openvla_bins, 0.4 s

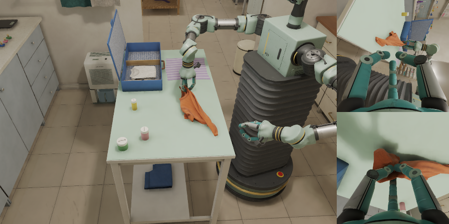R 105 -137 1543, 1 75 66, 22 64 -74, 4, tips 0 -6 148, 10 6 148, -12 7 148. L 343 72 1236, -71 -12 70, -57 -48 -66, 16, tips 0 16 147, 14 -8 147, -13 -8 146. Base. Camera 1855, -1 -75 -66

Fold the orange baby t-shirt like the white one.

144 105 92 128 113 115 26 128 128 128 128 128 128 128 128 128 128 128 128 128 128 128 27 128 128 128 128 128 128 128 128 128 128 128 128
